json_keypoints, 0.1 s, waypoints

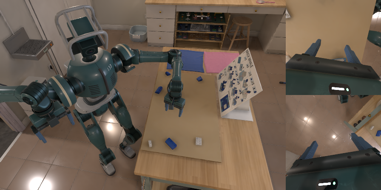R 339 -340 378, 0 0 -100, 0 100 0, 110. L 461 235 105, -1 0 -100, -97 -24 1, 78. Base. Camera 913 -365 1008, -54 45 -71, 68 74 -5
{"right": {"points": [339.3, -340.1, 497.5, 339.3, -405.2, 377.6, 339.4, -275.2, 377.5]}, "left": {"points": [461.9, 235.2, 225.0, 413.2, 223.8, 105.5, 508.0, 247.2, 104.5]}, "base": [0.0, 0.0, 0.000]}

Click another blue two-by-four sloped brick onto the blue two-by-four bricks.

{"right": {"points": [339.1, -340.3, 498.3, 339.1, -405.3, 378.4, 339.2, -275.3, 378.3]}, "left": {"points": [502.3, 180.9, 225.0, 453.6, 176.6, 105.0, 550.6, 186.7, 104.9]}, "base": [-0.6, 0.2, 0.000]}
